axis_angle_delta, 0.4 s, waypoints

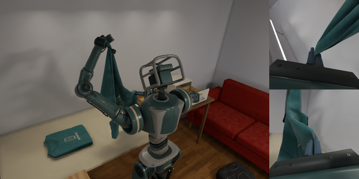R 478 -144 1157, 56 82 11, 72 -55 43, 4. L 487 122 1638, 75 -63 -17, 42 67 -61, 2. Base. Camera -682 723 1944, 72 -52 -46, -57 -82 5

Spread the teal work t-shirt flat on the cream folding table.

right position: 0.7 -4.7 4.9; rotation: -0.72 -0.43 -0.55 15.2; gripper: 0.0
left position: 0.4 3.6 -1.2; rotation: 0.55 0.57 0.61 4.1; gripper: 0.0
base: -0.1 0.0 0.0
